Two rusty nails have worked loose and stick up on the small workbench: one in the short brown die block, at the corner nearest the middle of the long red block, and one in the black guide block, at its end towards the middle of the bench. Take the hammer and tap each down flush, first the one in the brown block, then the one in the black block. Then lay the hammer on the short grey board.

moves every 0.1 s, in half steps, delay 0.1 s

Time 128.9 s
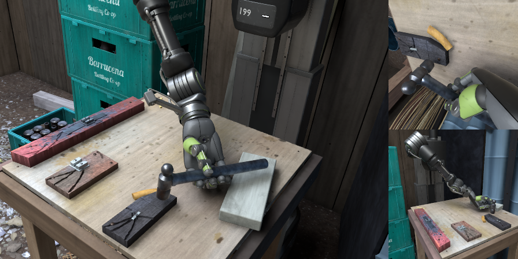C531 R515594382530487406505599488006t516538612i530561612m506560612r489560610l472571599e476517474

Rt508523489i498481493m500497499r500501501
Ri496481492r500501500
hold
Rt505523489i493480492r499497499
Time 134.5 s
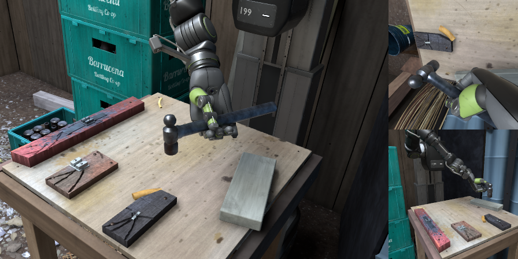C531 R516580385525502403505600503000t517543610i521558611m506556611r488556610l474571599e482498476

R504482505496500500500e497486508
R502392513483500501500t504520491i502490496r501499500l501502500e486434535
R503418507487498500500t504519491i502486495r501500500l499505500e492454526
R503478501
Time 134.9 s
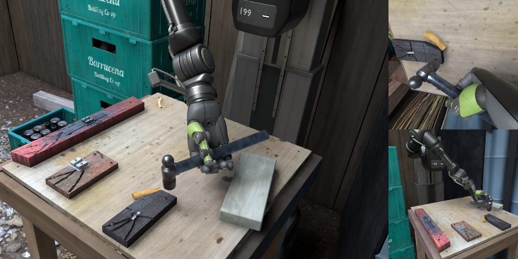C531 R516590385525507403506599509000t517543611i522558611m506556611r488556610l473571599e482504473

R500498496t502517492i497483493m500499500l502500500
hold
hold
hold
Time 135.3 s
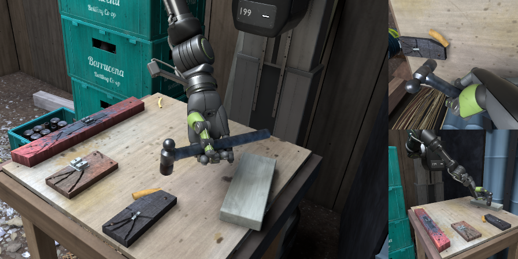C531 R516588385525506403506599508000t517543610i527558612m506555611r489556610l474576599e482502474

R502496504
hold
hold
hold
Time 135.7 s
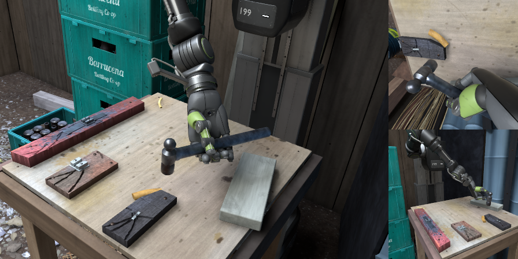C531 R516588385525506403506600508000t517543610i525558612m506555611r489556610l474575599e482502474

R504494503501504502500l500501500
R506492504504510503500
R509486509507520501500
R508480516508530498500
R508474527506542493500
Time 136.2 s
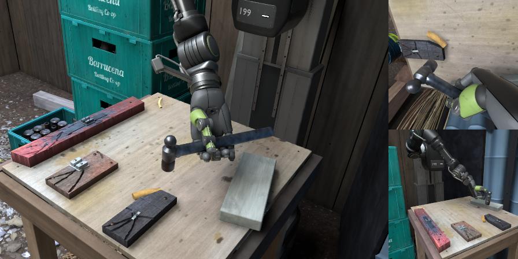C531 R516587386519508402507599510000t517543610i525558612m506555611r489556610l474576598e487498472

R509468538503552488500
R507468543502558481500e538460511
R506468541503560474500t504516493i497484494l499499500
R508472536508558465500e497480517
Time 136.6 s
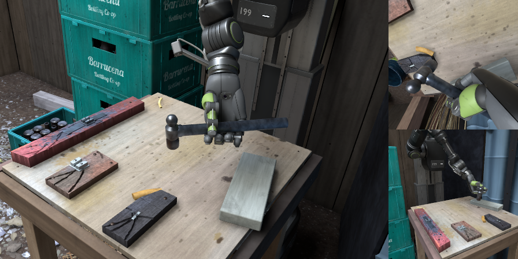C531 R517581392485511402519598508000t517543610i525558612m506555611r489556610l474576598e498488473

R510474531511556462500e493482519
R511478524514552460500t503518492i493483493l499502500e497484517
R513482518514548460500e502486514
R514484511515542462500
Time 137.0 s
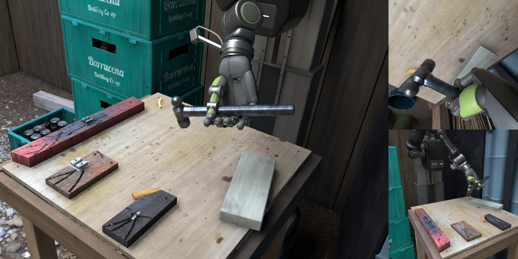C531 R517577399453526416545589502000t517542611i529557612m506555611r489556610l473576598e498484476

R514488507516538464500t505520491l499500500
R517492503520538462500
R518494500522540458500
R522496494525542455500
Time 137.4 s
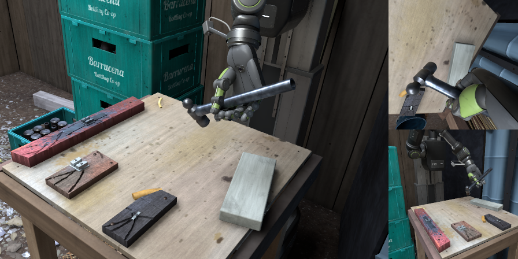C531 R519575401441549436567574495000t516542611i522559612m506555611r489556610l472577598e496484477

R524500491526542452500t504519491i500483493l500502500
R529506486525540450500
R533510480524538449500
R538516473521534446500t504519491l502500500
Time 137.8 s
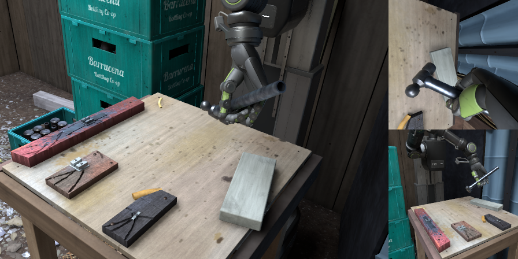C531 R524577400448577464585550484000t516542611i524558612m506555611r489556610l472579598e489493475

R543522469518532445500
R541524470511528448500
R535522477505526455500
R524516486498522468500
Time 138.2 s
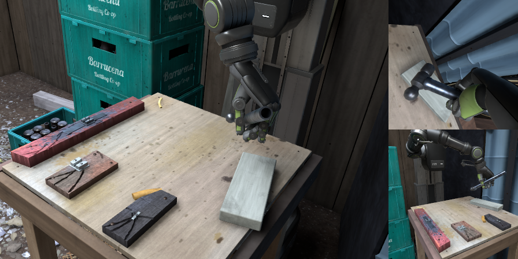C531 R533582394475596485593519467000t515541611i524556611m506555611r489556610l474579598e484507470

R517508494496516478500t506520491i499486494l499499500
R509502500497512488500
R505500502498508492500l498500500
Rt506522490l499503500
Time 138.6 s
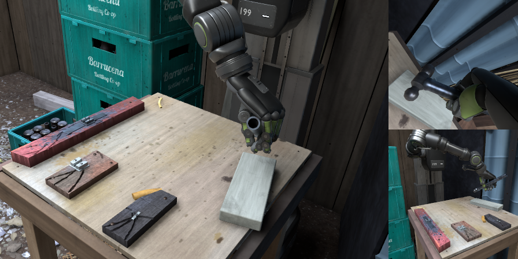C531 R537585392491599486590502455000t515541611i521556611m506555611r489556610l473578598e482512470

hold
R503496501
hold
hold
hold
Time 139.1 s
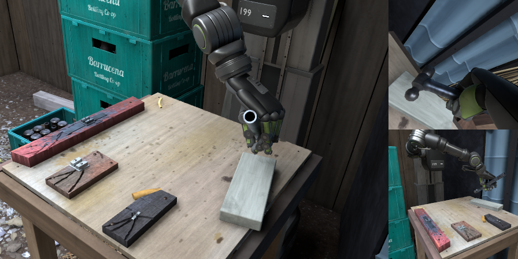C531 R537585392492599486589500454000t515541611i520556611m506555611r489556610l472581598e481513471

R504506505505498497500
R506516508509496496500t505521491i502487495l500499500
R505526506516494492500
R504530503522494490500
R504532503518494491500t504520491l501503499
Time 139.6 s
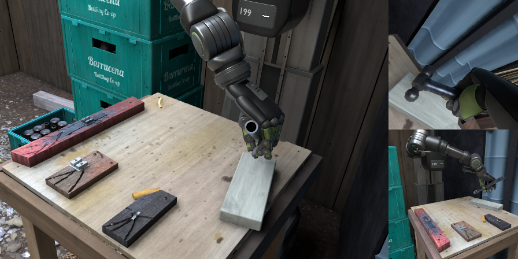C531 R538589393495600491590500456000t514541611i522555611m506555611r489556610l472580598e482517469

R504530503511496495500
R503526501t505520491l500504499
R502526499
R499524498l498503500
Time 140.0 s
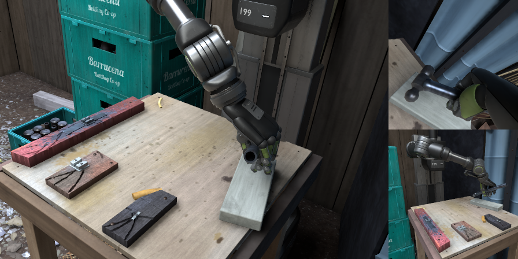C531 R538596393500600501591500459000t514541611i522555611m506555611r489556610l473583597e484525467

R500524500
R500520500
R500518500i501488495l500498501
R500508500
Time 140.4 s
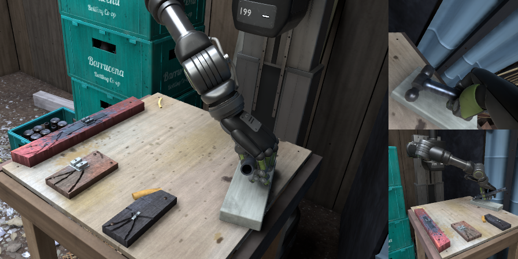C531 R538601393500600500591500459000t514542611i522555611m506555611r489556610l472585597e485528466

hold
hold
R501498502t504515494i499491496
Rt501505498i499497499
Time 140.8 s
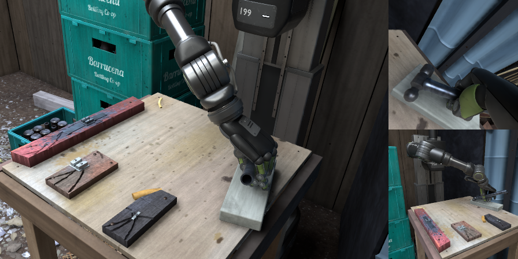C531 R538603393500600500591500459000t514542611i524556611m506555611r489556610l472584597e486529466

R503498501t500499500i500501500m500501500r500501500l500501500
Rt500498500i500502501m500502500r500502500
Rt500498500i500502501m500503500r500503500l500502499
Rt500498500i500502501m500503501r500503500l500503499
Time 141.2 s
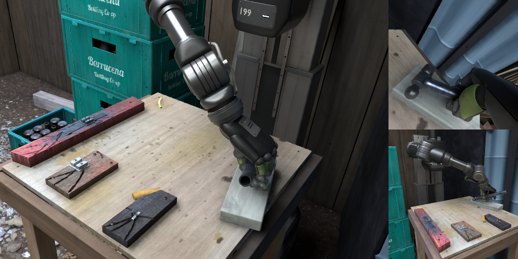C531 R538603393500600501591500459001t514540611i524558611m506555611r489557610l472585597e486529466

Rt500495500i500506501m500507501r500508501l500505498
Rt501486501i500517502m500513502r500510501l499510496
Rt502479501i500523501m500517502r500515501l500508497
Rt503479501i500516501m500516502r500513501
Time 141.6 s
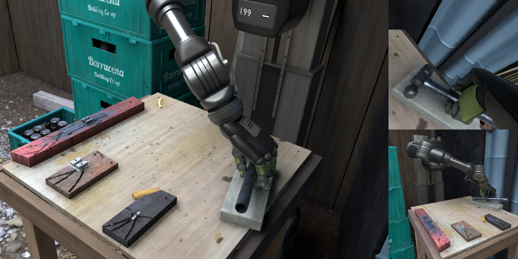C531 R538603393500600501591500459016t514532612i525566613m506563612r489564611l472588595e486529466

Rt502487500i500505500r500512500l500503499
Rt501500500r500507500l500501500
R500498500t500503500i500501500m500504500r500506500l500501499
R501488502t499498500i500507499m500509500r500509500l499503498
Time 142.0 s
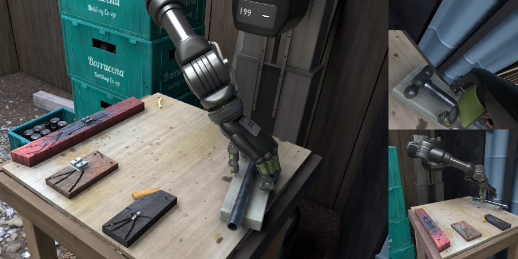C531 R538603393500600500591500459049t517514613i525580614m506578614r489579611l471594593e486529466

R501476502t499490500i500512498m500513500r500512500l499504498
R501454502t500485500i500515497m500517500r500516500l500502499
R500434500i500514497m500513500r500511500
R502416499l500501500
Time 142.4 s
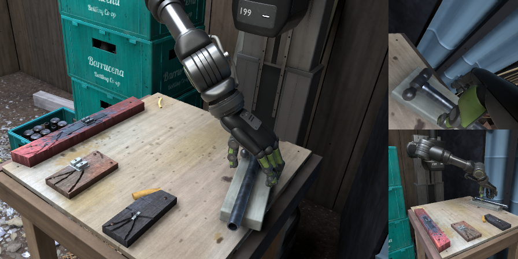C531 R538598393500600501591500459064t516509613i524587613m506591615r489592612l471597591e485526466

R503406501r499502500
R503410501
R501426502
R501450502500500500500
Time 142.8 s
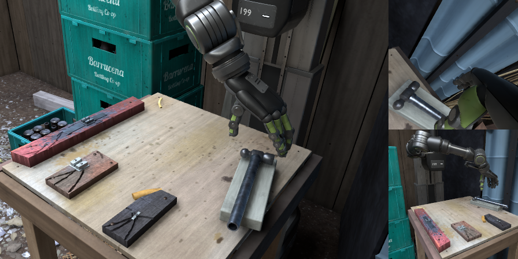C531 R538580393500600500591500459079t516502613i524596611m506599614r489599611l471597591e483517468

R500468500
R503484501
hold
Rl500501500
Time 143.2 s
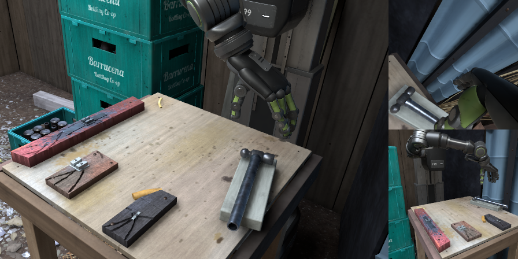C531 R538573393500600500591500459080t516502613i524596611m506599614r488598611l471597591e483513469

Rl500499500
Rl500499501
hold
R500500500
hold
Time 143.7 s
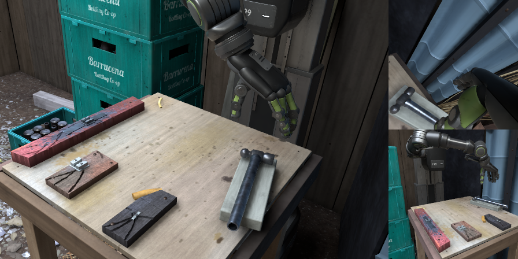C531 R538573393500600500591500459080t516502613i525596611m506599614r488598611l471596592e483513469

R500500500
R502500499
hold
hold
hold
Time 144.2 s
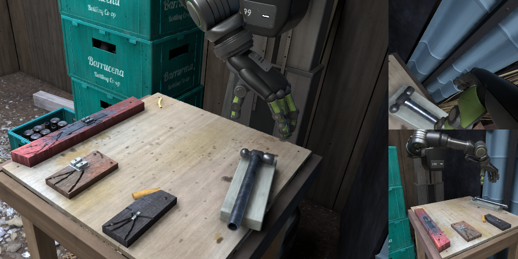C531 R538573392500600500591500459080t516502613i525596611m506599614r488598611l471596592e483514469

hold
hold
hold
hold
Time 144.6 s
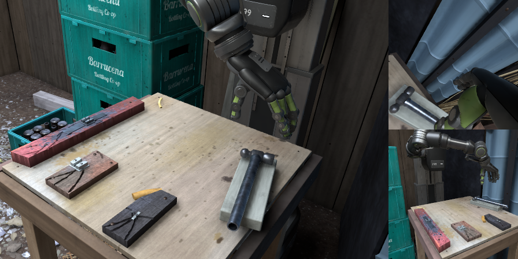C531 R538573392500600500591500459080t516502613i525596611m506599614r488598611l471596592e483514469

hold
hold
hold
hold
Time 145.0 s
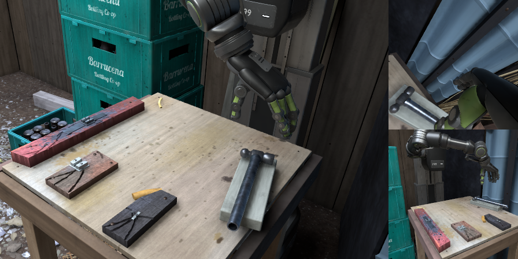C531 R538573392500600500591500459080t516502613i525596611m506599614r488598611l471596592e483514469

done
